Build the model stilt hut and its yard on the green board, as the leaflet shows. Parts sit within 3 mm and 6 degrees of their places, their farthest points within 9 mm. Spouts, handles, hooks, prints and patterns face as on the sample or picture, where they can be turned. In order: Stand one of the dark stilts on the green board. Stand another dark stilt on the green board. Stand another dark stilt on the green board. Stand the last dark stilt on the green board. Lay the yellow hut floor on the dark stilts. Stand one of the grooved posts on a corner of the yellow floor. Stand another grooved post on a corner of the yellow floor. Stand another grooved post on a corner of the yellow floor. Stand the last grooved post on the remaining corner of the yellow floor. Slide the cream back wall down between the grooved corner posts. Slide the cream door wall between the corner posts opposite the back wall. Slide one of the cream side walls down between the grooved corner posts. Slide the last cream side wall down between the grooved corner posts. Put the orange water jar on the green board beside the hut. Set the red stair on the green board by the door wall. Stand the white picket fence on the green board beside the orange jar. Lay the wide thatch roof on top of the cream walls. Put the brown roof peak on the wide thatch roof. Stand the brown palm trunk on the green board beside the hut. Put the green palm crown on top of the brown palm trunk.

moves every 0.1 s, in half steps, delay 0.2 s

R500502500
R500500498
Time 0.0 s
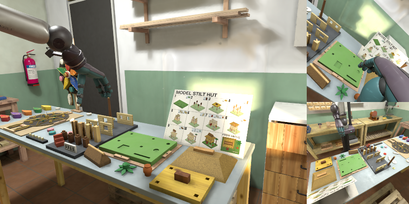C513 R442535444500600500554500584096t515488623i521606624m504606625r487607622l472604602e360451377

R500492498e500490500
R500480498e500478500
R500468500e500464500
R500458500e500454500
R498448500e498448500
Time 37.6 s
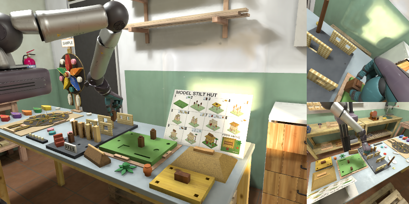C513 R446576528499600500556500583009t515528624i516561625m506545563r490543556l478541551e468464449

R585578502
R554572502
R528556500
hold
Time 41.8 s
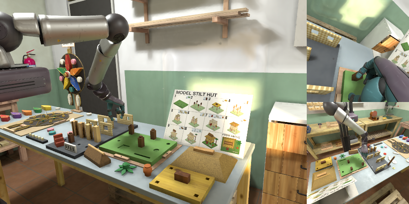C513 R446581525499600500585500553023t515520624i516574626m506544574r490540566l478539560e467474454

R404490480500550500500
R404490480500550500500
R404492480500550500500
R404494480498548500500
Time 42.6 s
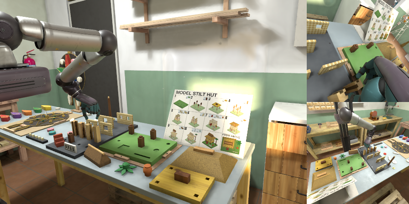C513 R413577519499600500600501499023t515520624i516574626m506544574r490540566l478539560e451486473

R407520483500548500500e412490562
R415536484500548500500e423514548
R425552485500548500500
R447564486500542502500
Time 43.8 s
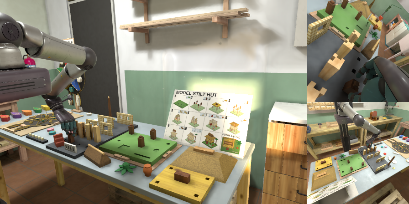C513 R386598514500600500583500444023t515520624i516574626m506544574r490540566l478539560e424501488

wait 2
Rt500504500i500495500
hold
Rt500504500i500495500
Rt499503500i499494500
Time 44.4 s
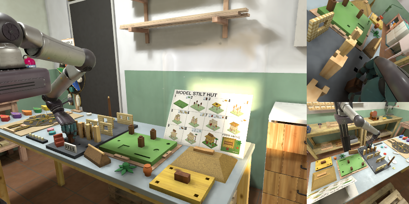C513 R386600514500600500583500444022t515521624i516573626m506544574r490540566l478539560e424502488

Rt499503500i499494500
Rt500503500i500494500
Rt500504500i501493500
Rt500504500i501493500
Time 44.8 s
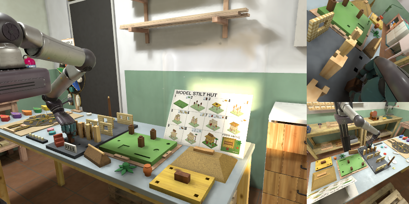C513 R386600514500600500583500444013t515526624i515565626m506544574r490540566l478539560e424502488

Rt500502500i500496499
Rt501508498i502490496m500500498r500500498l501500499
Rt502515496i503484494m500500497r500500497l501500497
Rt502518495i503483494m500500497
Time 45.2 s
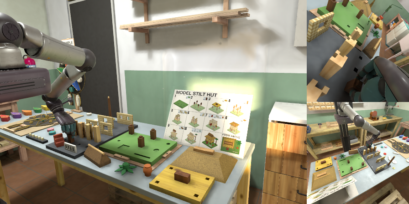C513 R386599514500600500583500444011t515527625i515562627m506544574r490540566l478539560e424502488

R500494498t502519494m500500497r500500497l500500497
R500478498i502483494m500500497r500500497
R502458498500492500500m500500497l500500498
R505442497500482500500t502517495m500500497r500500497l501501498
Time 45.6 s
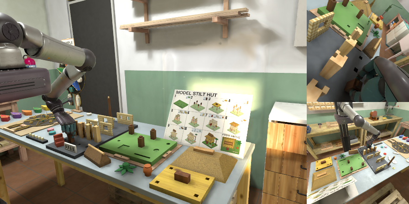C513 R386599514500600500583500444009t515528624i516561626m506544570r490540562l479540556e425501488

R513430496500468500500e529450498
R523422495500460500500m500500497r500501497l500501498
R537420493500456500500
R554424491500454500500t501517495m500500497l500500498
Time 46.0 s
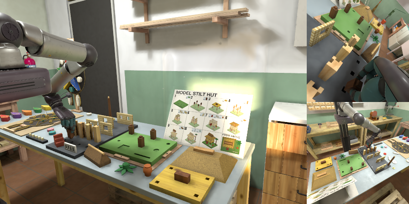C513 R387589514500600500589500454009t515529624i515561626m507544567r491540559l479540554e429493488

R568436489500452500500m500500497r499501498l500501498
R578446489500452500500
R585458488500452500500
R589468488500454500500t502517495m500501500r500502499
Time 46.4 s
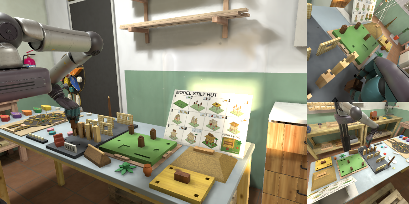C513 R396577513499600500598501480009t515529624i515561626m507544563r490542557l479541551e439480484

R591478487500454498500e567442439
R595486487500454498500
R595492487500452498500
R597496487500452500500
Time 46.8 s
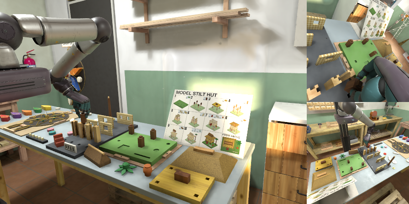C513 R410571512499600500600501504009t515529624i515561626m507545563r490543556l478542551e448471477

R595502487500452500500
R595508487500454500500e552460418
R593518487500454500500
R591528487500454500500
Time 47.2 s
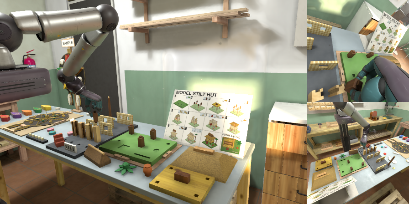C513 R428571510500600500594500535009t515529624i515561626m507545563r490543555l478542551e460460461

R585540488500452500500
R576554491502452500500
R562568491502454500500e531530454
R548580493502454500500e530552460
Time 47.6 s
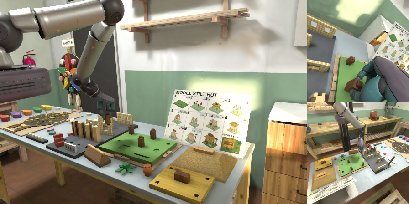C513 R443575508500600499581501559009t515529624i515561626m507545563r490543555l478542551e466458450

R531578492500458500500e525558469
R517568494500464500500
R507548497500476500500
hold
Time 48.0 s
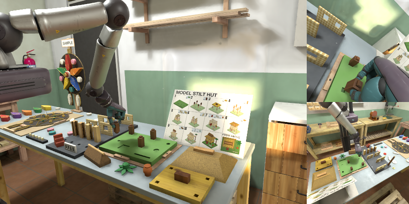C513 R450586507500600499565501576009t515529624i515561626m507545563r490543555l478542551e470464445

hold
hold
R498502498
hold
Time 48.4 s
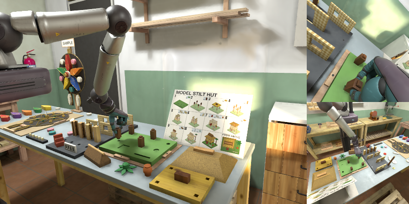C513 R451592507500600499556501583009t515529624i515561626m507545563r490543555l478542551e471469444

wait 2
R500506502t503526490i505473488r500500501
R501510504502498502500t504535484i507465481
R501518504t504536484i507464481
R500520500i507463480
R500522498r500500499
